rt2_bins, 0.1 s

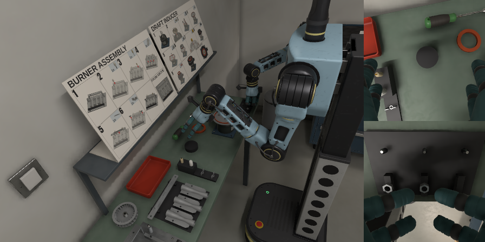R 296 -261 17, -8 0 -100, 0 -100 0, 20, tips 19 -18 109, 19 18 109, -19 18 109, -19 -18 109. L 447 185 185, 48 -12 -87, -25 -97 0, 112, tips 19 66 131, 19 -66 131, -19 -66 131, -19 66 132. Base. Camera 49 920 876, 42 -66 -62, -89 -44 -13

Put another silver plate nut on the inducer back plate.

0 128 128 128 128 128 128 210 128 128 128 128 128 128 128 128 128 128 128 128 128 128 128 128 128 128 0 128 128 128 128 128 128 128 128 128 128 128 128 128 128 128
